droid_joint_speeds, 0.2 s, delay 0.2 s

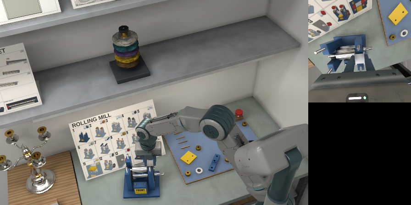R joints -35 35 3 94 -2 52 58, 493 333 161, 0 1 -100, -32 -95 0, 29. Torso joints 579. Base. Camera -442 552 1417, 71 -20 -68, -33 -94 -6

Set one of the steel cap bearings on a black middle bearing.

[0.00, 0.01, 0.00, 0.01, 0.00, -0.02, 0.00, 0.99, 0.000, 0.000, 0.000, 0.00]
